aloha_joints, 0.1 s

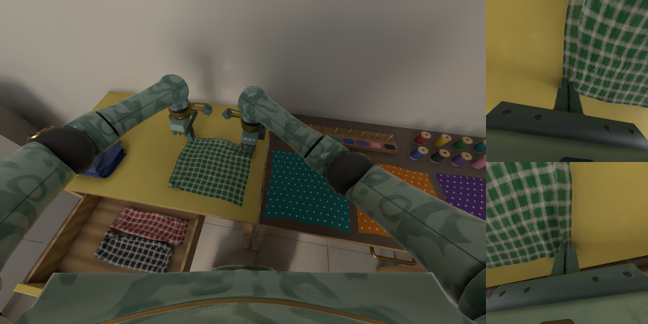R joints 60 1 -54 62 78 -117 7, 547 -27 774, 0 0 -100, 98 -21 0, 2. L joints 72 22 -71 58 95 -99 -37, 599 195 774, 0 0 -100, -98 21 0, 2. Torso joints 285. Base. Head 0 58. Camera 156 0 1306, 53 0 -85, 0 -100 0
[1.250, 0.381, -1.246, 1.019, 1.652, -1.731, -0.653, 0.02, 1.043, 0.010, -0.942, 1.083, 1.364, -2.041, 0.120, 0.02, 0.285, 0.000, 0.000, 0.000, -0.001, 1.011]

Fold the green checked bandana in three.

[1.260, 0.411, -1.245, 1.083, 1.680, -1.770, -0.608, 0.01, 1.041, 0.024, -0.937, 1.143, 1.407, -2.105, 0.180, 0.01, 0.285, 0.000, 0.000, 0.000, -0.001, 1.011]
